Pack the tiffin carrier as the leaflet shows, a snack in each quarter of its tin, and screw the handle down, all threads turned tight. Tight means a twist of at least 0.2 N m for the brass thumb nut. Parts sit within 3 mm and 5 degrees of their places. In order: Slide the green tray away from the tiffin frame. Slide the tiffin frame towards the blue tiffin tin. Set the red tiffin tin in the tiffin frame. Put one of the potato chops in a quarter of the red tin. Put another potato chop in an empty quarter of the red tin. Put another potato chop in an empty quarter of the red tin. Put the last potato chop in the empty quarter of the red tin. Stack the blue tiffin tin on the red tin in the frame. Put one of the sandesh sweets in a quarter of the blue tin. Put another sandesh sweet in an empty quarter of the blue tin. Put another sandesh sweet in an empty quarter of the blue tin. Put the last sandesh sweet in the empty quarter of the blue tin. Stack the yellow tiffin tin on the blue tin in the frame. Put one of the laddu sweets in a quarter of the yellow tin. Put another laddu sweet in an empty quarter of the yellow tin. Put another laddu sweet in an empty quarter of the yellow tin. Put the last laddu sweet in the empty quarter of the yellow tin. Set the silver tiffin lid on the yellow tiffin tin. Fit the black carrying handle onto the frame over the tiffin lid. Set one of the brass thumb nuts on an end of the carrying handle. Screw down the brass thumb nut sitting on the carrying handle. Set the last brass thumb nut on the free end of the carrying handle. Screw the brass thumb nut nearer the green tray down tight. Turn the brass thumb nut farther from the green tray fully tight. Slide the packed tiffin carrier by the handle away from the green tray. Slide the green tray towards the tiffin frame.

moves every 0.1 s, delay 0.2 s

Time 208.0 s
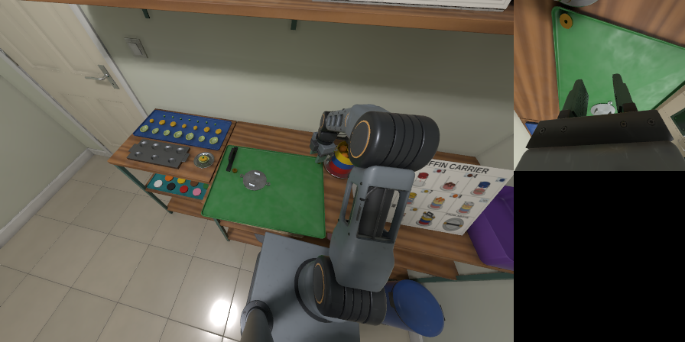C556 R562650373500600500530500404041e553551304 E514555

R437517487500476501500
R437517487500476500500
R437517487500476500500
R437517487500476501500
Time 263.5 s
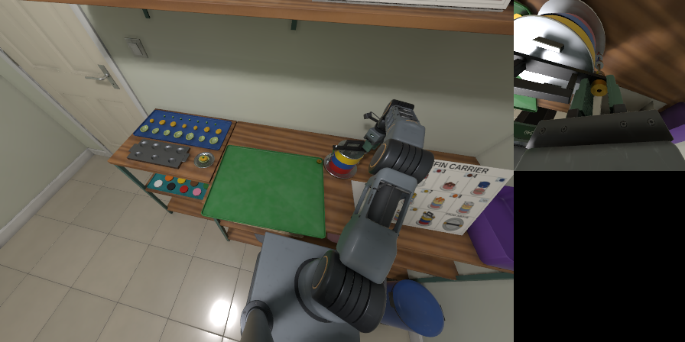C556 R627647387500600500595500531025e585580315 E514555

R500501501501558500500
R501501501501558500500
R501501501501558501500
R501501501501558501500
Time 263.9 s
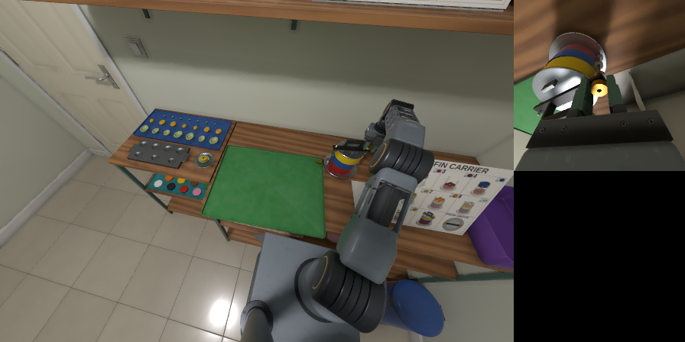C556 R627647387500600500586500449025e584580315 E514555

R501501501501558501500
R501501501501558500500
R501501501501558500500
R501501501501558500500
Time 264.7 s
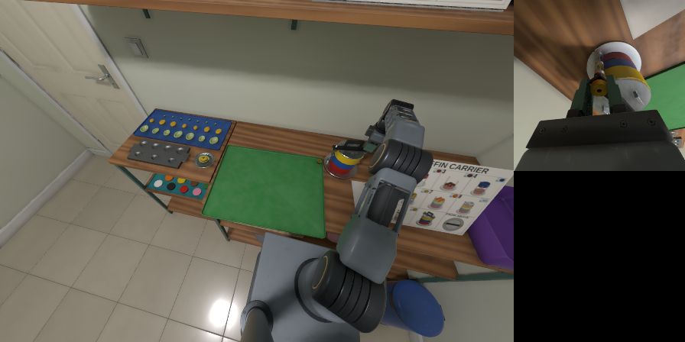C556 R627647387500600499437499422025e585581315 E514555

R500501500501558500500
R500501500501555500510
R500501500501535500505
R500501500500513500500
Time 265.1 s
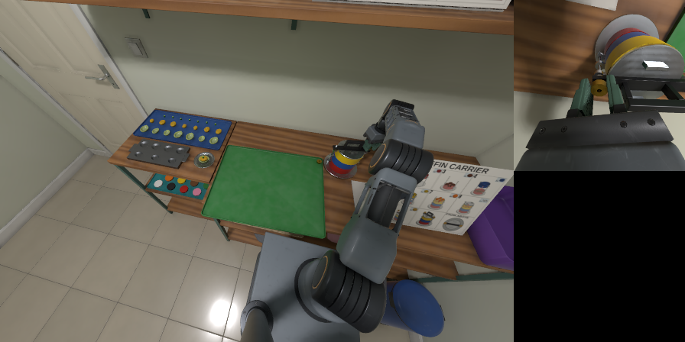C556 R627647387500600500400500496024e585581315 E514555

hold
hold
hold
hold
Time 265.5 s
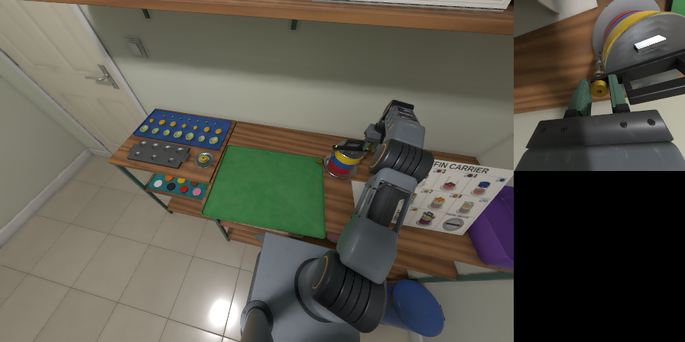C556 R627648387500600500404500527029e585581315 E514555

hold
R500489500500487500500
R500479500500472499500
R500483500500459499500
R500495500500450500500
R501500500499445500500
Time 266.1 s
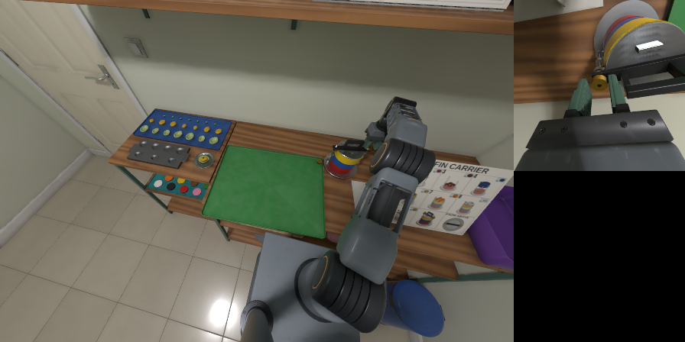C556 R627643387500600500400500508029e584579314 E514555

R500500500499444500500
R499500500500445500500
R500500500500445500500
R501500500500444499500
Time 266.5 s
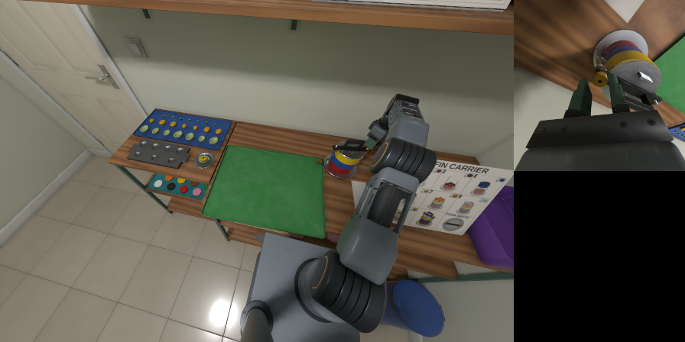C556 R627642387500600500423500436029e584579315 E514555

R500500500499444499500
R500500500499444499500
R500500500499444500500
R500500500500445500500
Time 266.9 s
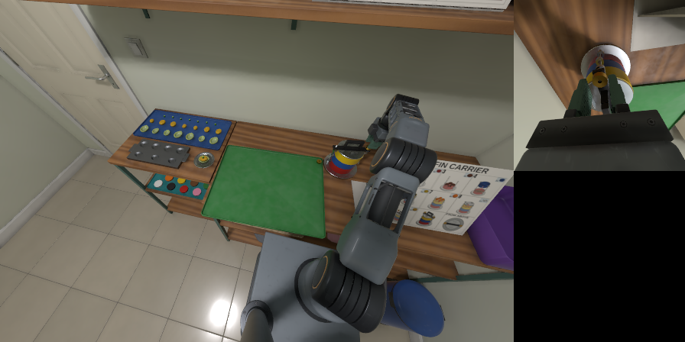C556 R627642387500600500494500400029e584579314 E514555

R500500500500445500500
R500500500499444500500
R500500500499444499500
R500500500500444499500
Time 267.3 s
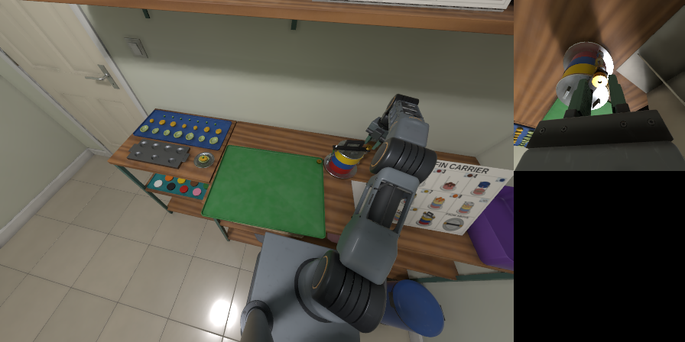C556 R627642387500600500569500428029e584579314 E514555

R500500499500445500500
R500500500499445500500
R500500500499444500500
R500500500500444499500
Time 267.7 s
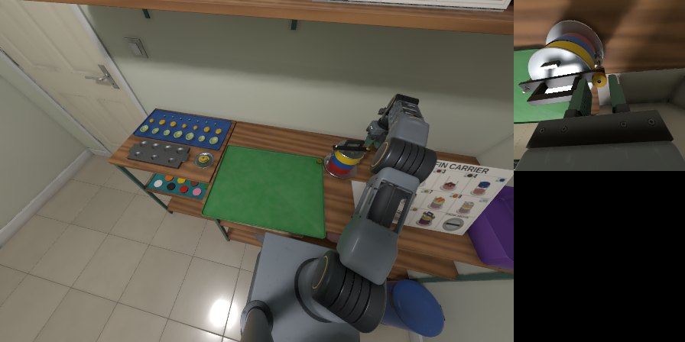C556 R627642387500600500600500501029e584579314 E514555

R500500500500444499500
R500500500499445500500
R500500500499445500500
R500500500500444500500
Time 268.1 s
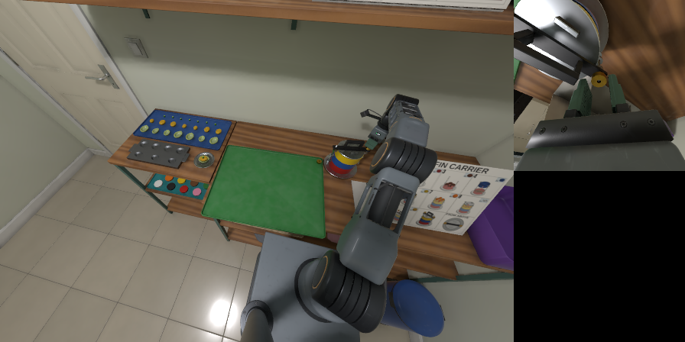C556 R627642387500600500567500574029e584579314 E514555

R500500500500444500500
R500500500500445499500
R500501500500448499500
R500509500500467500500
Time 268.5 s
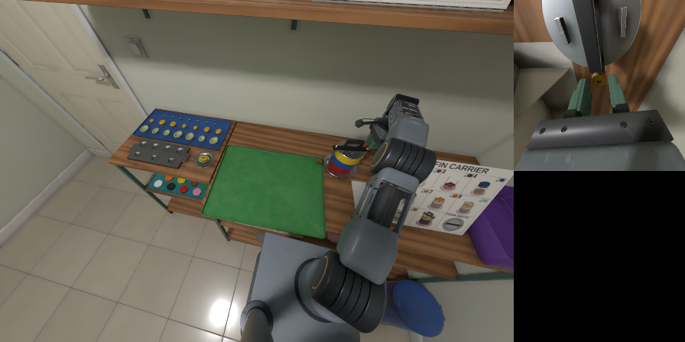C556 R627642387500600500492500600029e584579315 E514555

R500517500500487500488
R500515500
R500507500
hold
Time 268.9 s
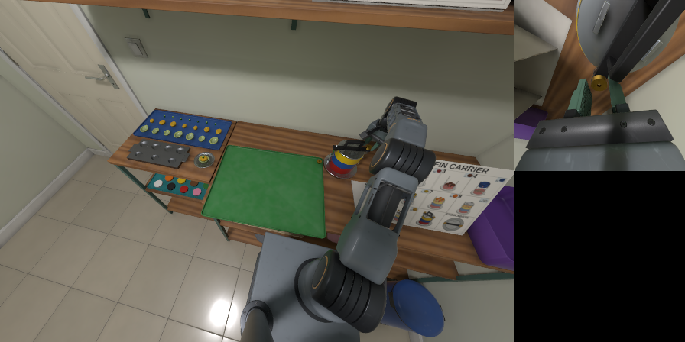C556 R627646387500600500445500584029e584580315 E514555

hold
hold
R500501500500501500492
hold
hold
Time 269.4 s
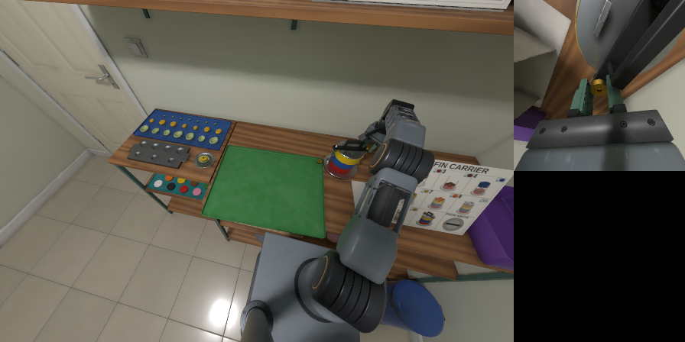C556 R627647387500600500445500584024e585580315 E514555

R500501500500524500500
R500501500500547501500
R500501500500557501500
R500501501501558500500
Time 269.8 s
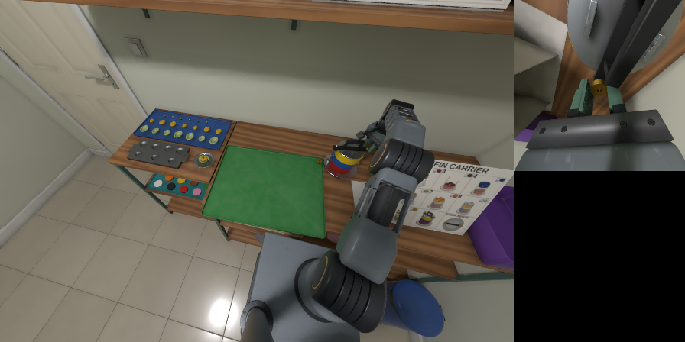C556 R627647387500600500466500594024e585580315 E514555

R500501501501559500500
R500501501501558500500
R500501501501558500500
R500501501501558500500
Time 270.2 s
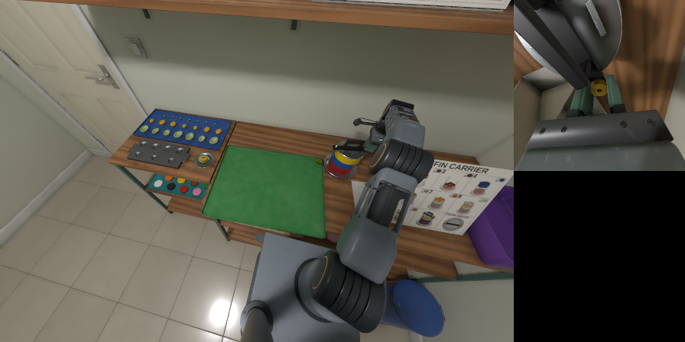C556 R627647387500600500549500587024e585580315 E514555

R500501501501558500500
R500501501501558500500
R500501501501558500500
R500501501501558501500
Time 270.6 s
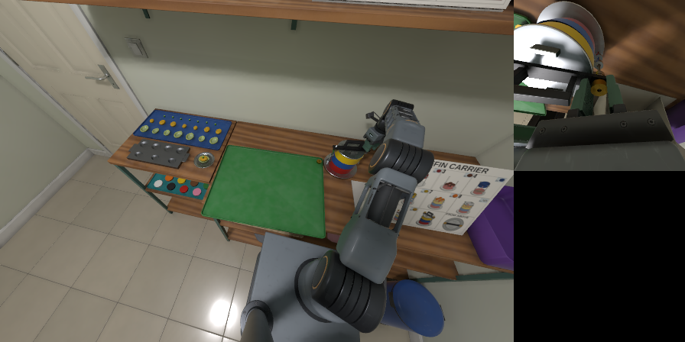C556 R627647387500600500598500521024e585580315 E514555

R500501501501558501500
R501501501501559500500
R501501501501558500500
R501501501501558500500
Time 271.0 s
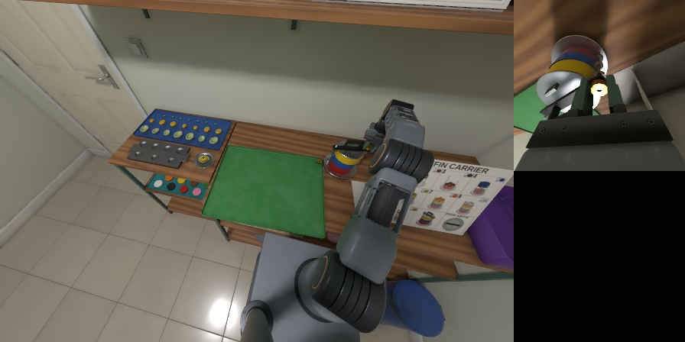C556 R627647387500600500580500440024e585580315 E514555

R501501501501558500500
R501501501501558500500
R501501501501558500500
R501501501501558500500
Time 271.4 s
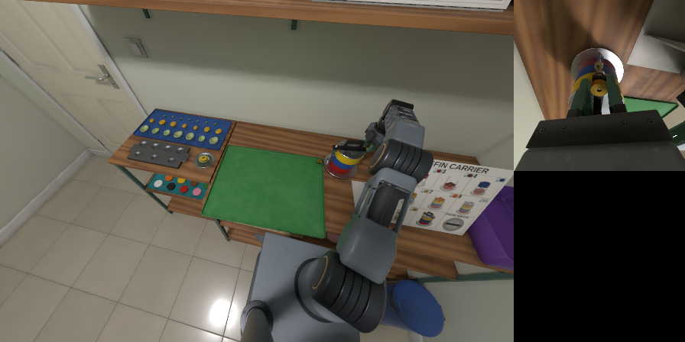C556 R627647387500600499508499400024e585581315 E514555

R501501501502558500500
R501501501502558500500
R501501501501559500500
R501501500501559500500
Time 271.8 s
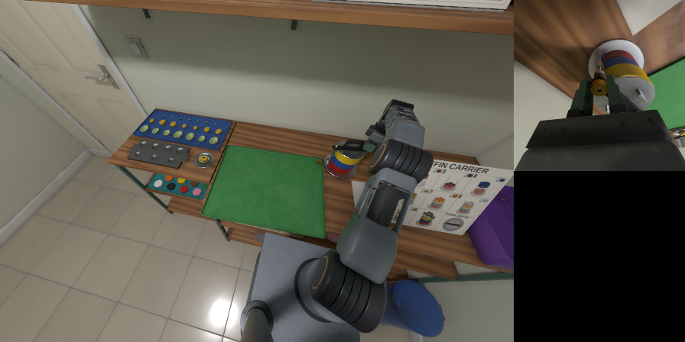C556 R627648387500600500430500429024e585581315 E514555

R500501500501558500500
R500502500500554500510
R500501500500535500505
hold
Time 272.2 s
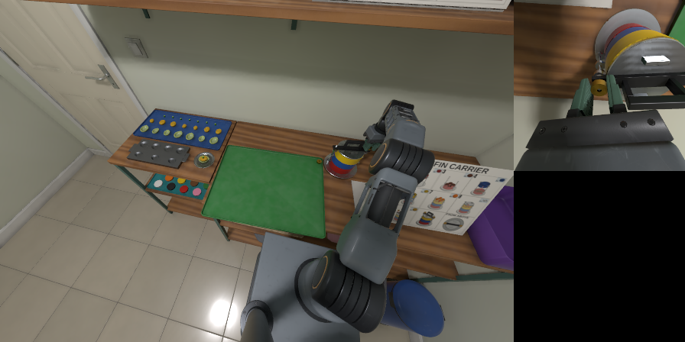C556 R627648387500600500400500506024e585580315 E514555

R500501500500502500500
hold
hold
hold
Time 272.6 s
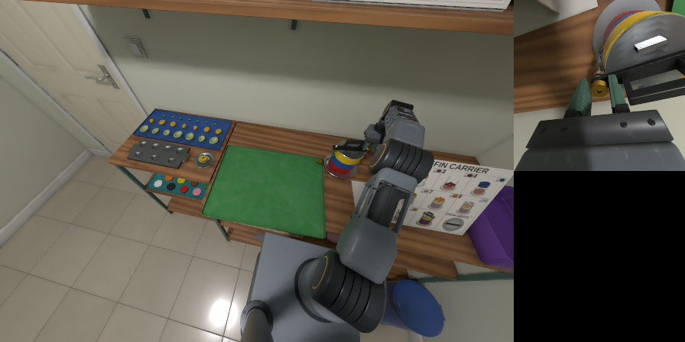C556 R627648387500600500404500527029e584580315 E514555

hold
R500491500
R500480500
R499470499
R498467496500497500500
R493476489501491499500
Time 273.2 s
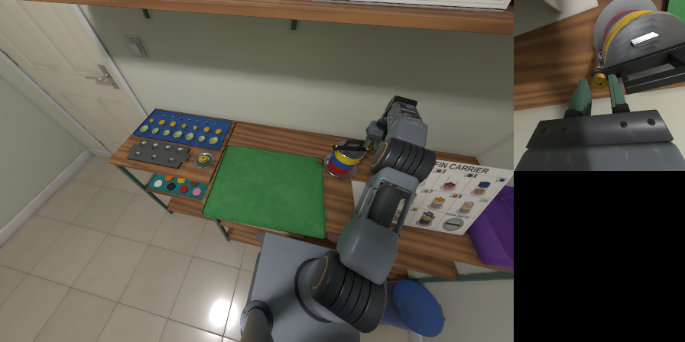C556 R627642387500600500404500527029e584579315 E514555

R488489481501486498500
R487497481500485497500
R487499483500485497500
R484501482500479496500
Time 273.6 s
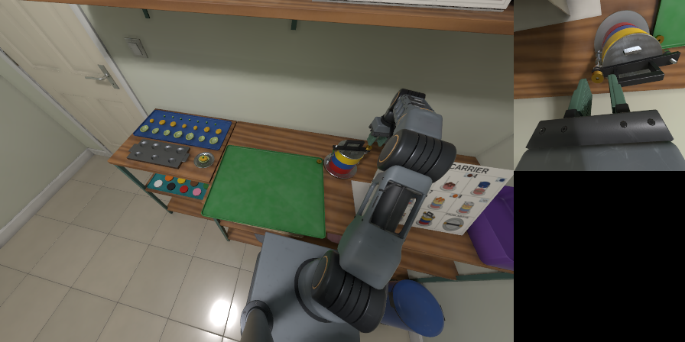C556 R623634381502600501401502512029e581568310 E514555

R481501478500473495500
R482500479499475495500
R484501483499480496500
R483502486499479496500
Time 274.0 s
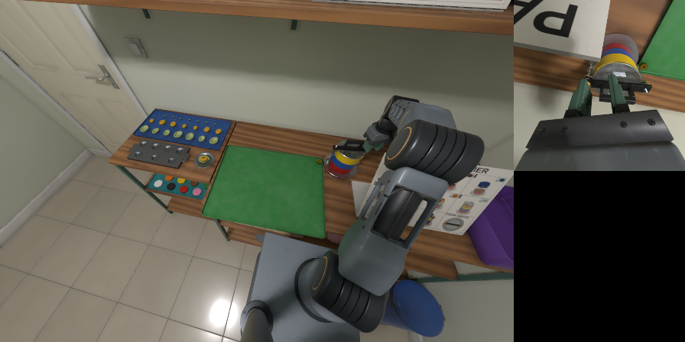C556 R617634373508600503402508480029e575556302 E514555

R480503487499476495500
R480504491498478496500
R483506495498481496500
R486507498498482496500
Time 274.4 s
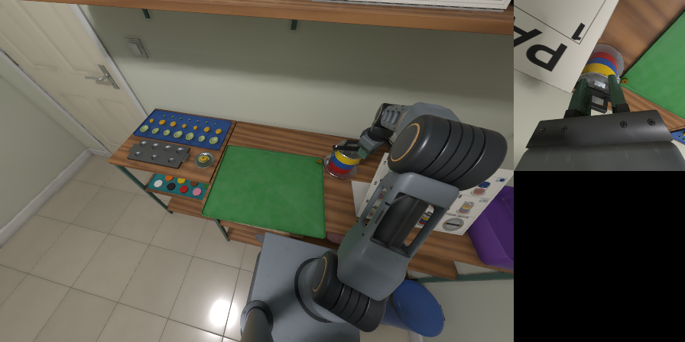C556 R609635367513599506415514449029e569549296 E514555

R486507500498480495500
R480509505496472493500
R473513509495463491500
R469515515493460490500
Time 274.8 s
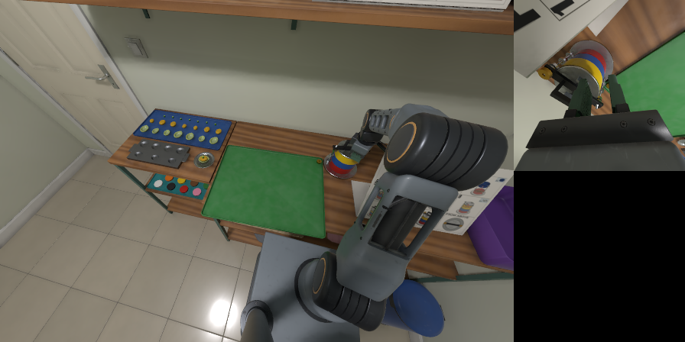C556 R602638366518598507435518426029e565546294 E514555

R470514519493461490500
R477511519494468492500
R483509517495475493500
R485508517495480494500
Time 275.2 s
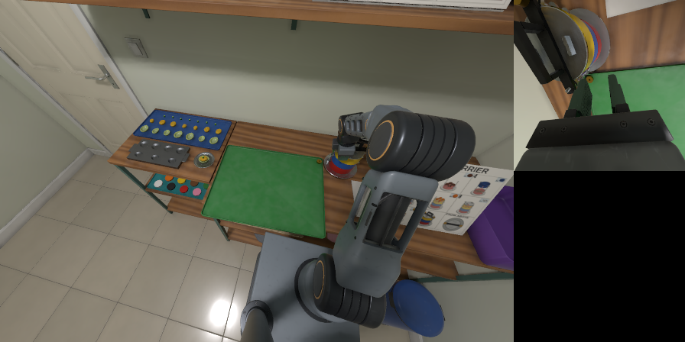C556 R590644373527596511488515402029e560547298 E514555

R485513520495482495500
R485528522496483495500
R487542522496484495500
R489547519497487496500
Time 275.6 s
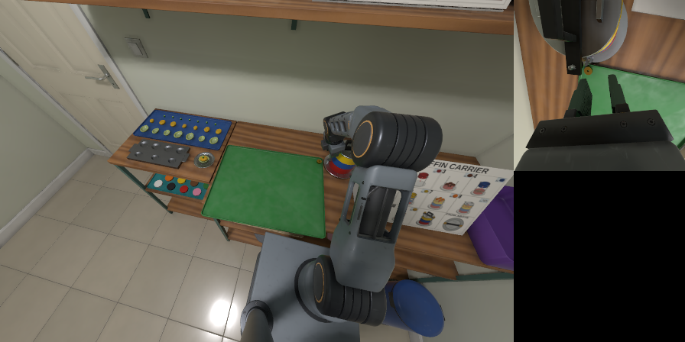C556 R583649381531594513519507402029e557552304 E514555

R492542515498490497500
R495531510499493498500
R497519506499496499500
R499509503
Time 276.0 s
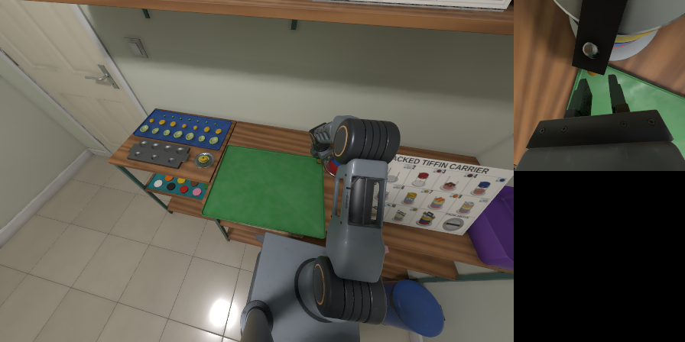C556 R579667388534593514537501407029e555564316 E514555

hold
hold
hold
hold
hold
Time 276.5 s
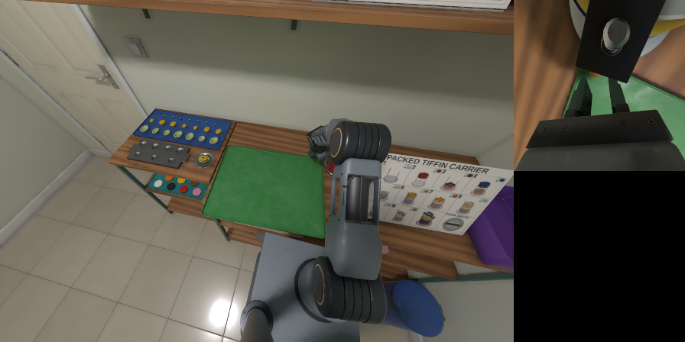C556 R578671389534593515539500408029e555568318 E514555

hold
R501502501500502500500
R502505503500505500500
R503509506500508500500
R504511507500510500500
R504511506500508500500
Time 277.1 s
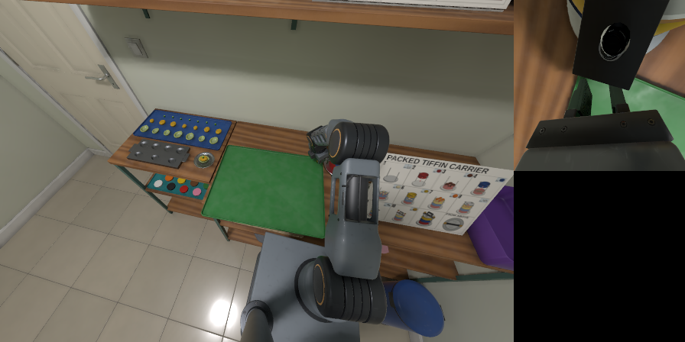C556 R579672390535593513534500406029e555569319 E514555

R504509504500505500500
R504510503500503500500
R505511502
R504511501
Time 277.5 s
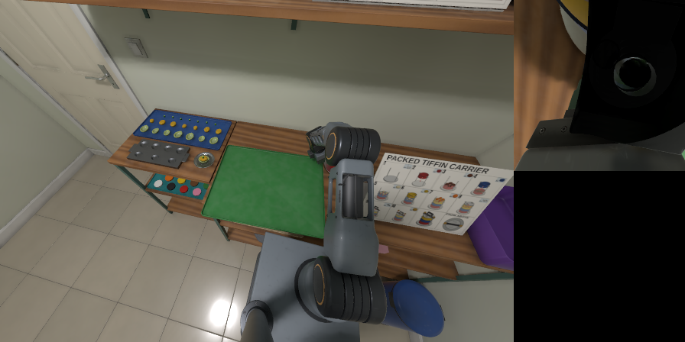C556 R580677392536593509525500403029e555575323 E514555

R503508501
R502505501
hold
hold
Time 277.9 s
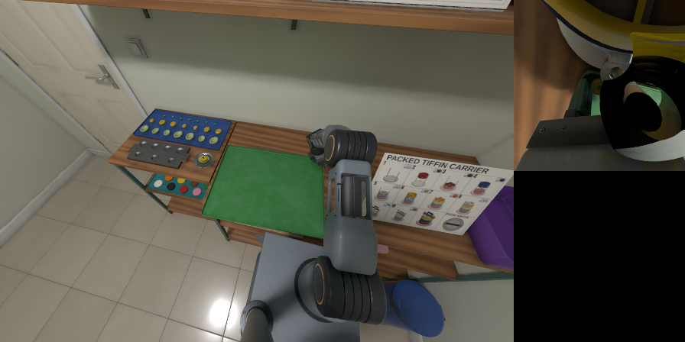C556 R582681393536593509524500403029e556579324 E514555

R500499499500500500470
R500500500
hold
hold
hold
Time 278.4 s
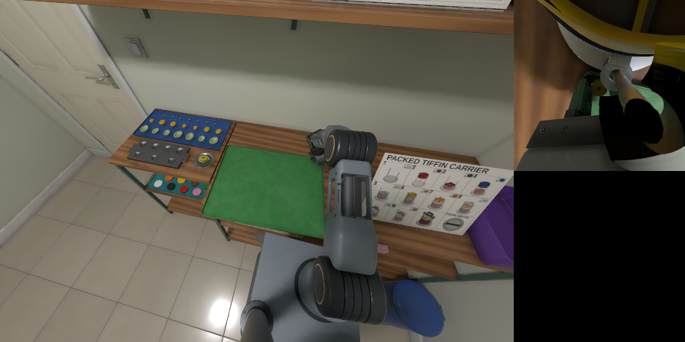C556 R582681393536593509524500403025e557579324 E514555

hold
R497492499
R494483498
R491473498
R490467497
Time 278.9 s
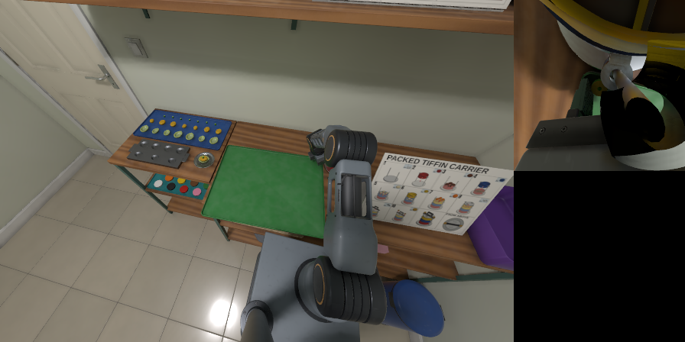C556 R582680392536593509524500403025e556578324 E514555

R492461498500501500500
R496457498500502500500
R498452499500503500500
R500447499500503500500
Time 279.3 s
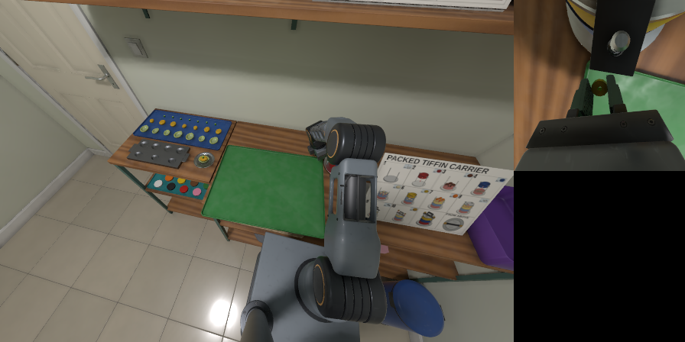C556 R578667392536593509523500403025e554569319 E514555

R505448498500504500500
R512455497499504500500
R523470496499503500500
R532485495500503500500
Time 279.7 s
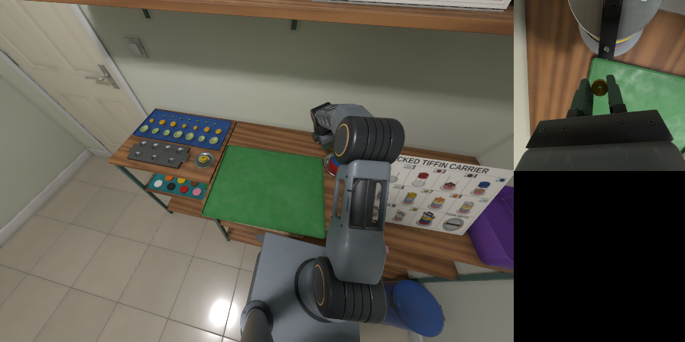C556 R578645391537593508519501402025e553559312 E514555

R529496495
R520500497
R509500499500501499500
R503500500
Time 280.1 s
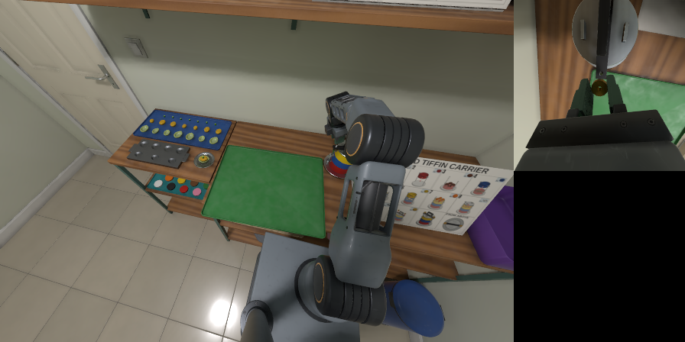C556 R589637389536593506515500401025e557557309 E514555

hold
hold
hold
hold
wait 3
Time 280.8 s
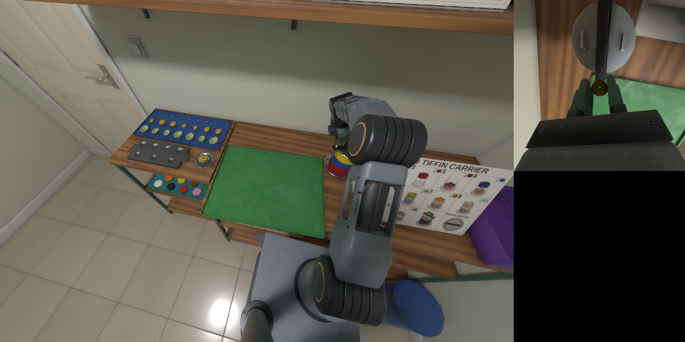C556 R592637389537593505514500401025e558557309 E514555

R499504500
R499509501
R500513502
R500512501
R500510500
R500507500
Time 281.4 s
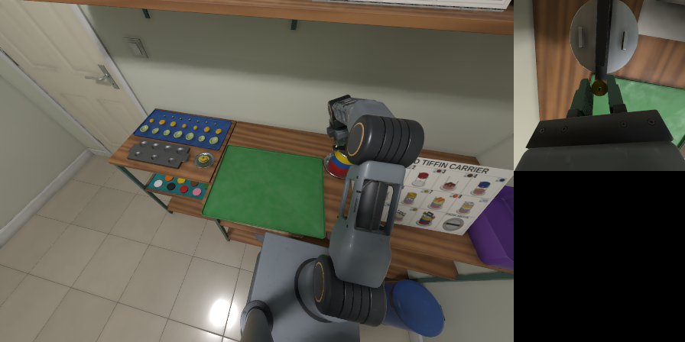C556 R592640390537593505514500401025e559558311 E514555

hold
hold
hold
hold
